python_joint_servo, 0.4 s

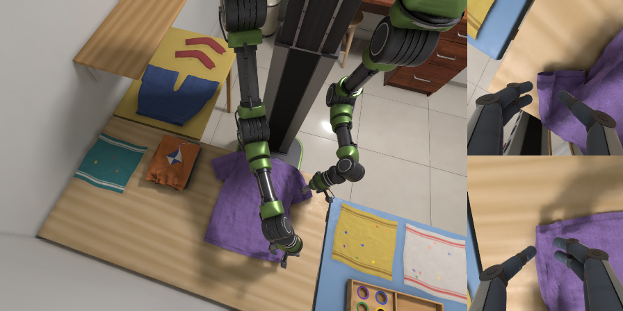R joints -29 34 55 33 -63 106, 638 131 78, 20 0 -98, 0 -100 0, 26, tips 0 -22 145, 12 21 147, -12 21 146. L joints 11 -22 122 37 -86 112, 352 204 70, -1 0 -100, 50 -86 0, 39, tips 0 29 145, 12 -27 146, -12 -27 146. Torso joints 628. Base. Camera 727 -52 1081, -39 -11 -91, -30 95 1
right.servo_j([-0.501, 0.595, 0.960, 0.585, -1.097, 1.850])
right.gripper.move(0.026)
right.move_thumb(0.000, -0.022, 0.145)
right.move_index(0.012, 0.021, 0.147)
right.move_middle(-0.012, 0.021, 0.146)
left.servo_j([0.185, -0.376, 2.134, 0.653, -1.505, 1.956])
left.gripper.move(0.039)
left.move_thumb(0.000, 0.029, 0.145)
left.move_index(0.012, -0.027, 0.146)
left.move_middle(-0.012, -0.027, 0.146)
torso.move(0.628)
base.move(0.000, 0.000, 0.000)

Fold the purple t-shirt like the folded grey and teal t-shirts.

right.servo_j([-0.494, 0.638, 0.783, 0.631, -1.004, 1.765])
right.gripper.move(0.027)
right.move_thumb(0.000, -0.023, 0.145)
right.move_index(0.012, 0.022, 0.146)
right.move_middle(-0.012, 0.022, 0.146)
left.servo_j([0.175, -0.388, 2.054, 0.660, -1.425, 1.896])
